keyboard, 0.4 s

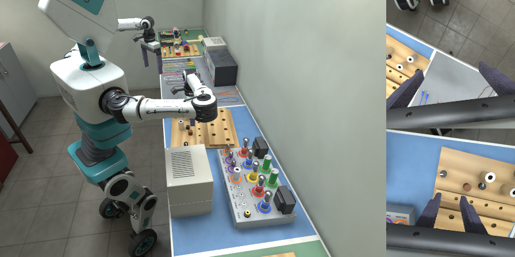R -15 762 972, 1 100 0, -11 0 99, 44. L -249 634 1326, 0 100 0, -69 0 72, 128. Base. Camera 916, -1 64 77, 100 1 0

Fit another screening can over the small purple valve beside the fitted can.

R> a47 f15 w73
